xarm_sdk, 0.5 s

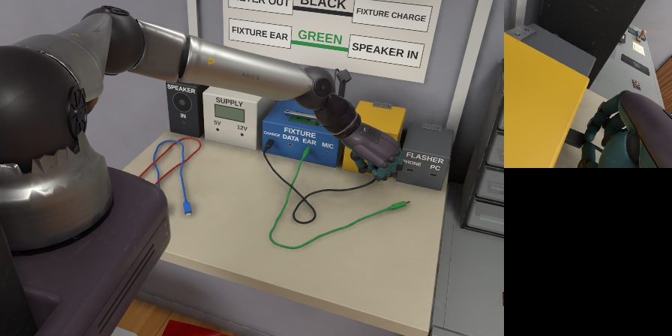R 589 -327 29, 20 -11 -97, -12 -99 9, 0, tips 16 38 106, 19 54 109, 7 45 64, -10 43 57, -22 41 52. Base. Camera -255 -306 579, 80 23 -55, 28 -96 1
arm.set_servo_cartesian([589.1, -326.7, 28.7, 174.6, -11.9, -5.7])
arm.set_gripper_position(0)
arm.move_thumb(16.2, 38.0, 106.3)
arm.move_index(19.5, 53.5, 108.7)
arm.move_middle(6.8, 45.0, 63.6)
arm.move_ring(-9.8, 42.6, 56.7)
arm.move_little(-22.1, 41.2, 51.5)
base.move(0.0, 0.0, 0.0)

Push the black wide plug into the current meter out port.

arm.set_servo_cartesian([599.6, -324.2, 30.0, 179.1, -12.1, -6.2])
arm.move_thumb(18.4, 48.6, 100.3)
arm.move_index(21.0, 42.1, 101.5)
arm.move_middle(6.8, 45.0, 63.5)
arm.move_ring(-9.9, 42.8, 56.6)
arm.move_little(-21.8, 41.2, 51.4)
base.move(0.2, 0.0, 0.0)
